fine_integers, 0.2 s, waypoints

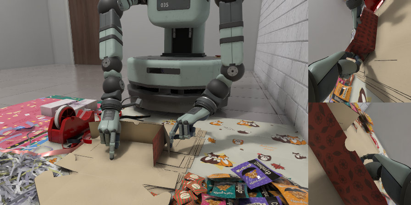R 563 -55 7, 5 2 -100, 95 32 6, 0, tips 28 66 80, 21 96 100, 5 34 54, -8 32 49. L 504 148 27, 31 0 -95, -73 64 -24, 0, tips 27 -65 79, 21 -84 104, 4 -34 54, -8 -31 49. Camera 1062 260 307, -91 -33 -26, -35 94 0
56348,-5540,660,18123,25228,696,0,2770,6589,7961,2117,9574,10045,457,3362,5392,-842,3152,4898,50438,14808,2653,-12093,25793,-1955,0,2734,-6515,7907,2084,-8441,10430,446,-3367,5384,-829,-3147,4925

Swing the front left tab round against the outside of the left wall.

55539,-5378,-253,18096,25573,111,0,2757,6526,8047,2514,8195,10539,455,3363,5382,-846,3202,4878,50621,14239,2689,-12060,25870,-1989,0,2733,-6508,7904,3036,-10696,9385,446,-3368,5374,-834,-3121,4929
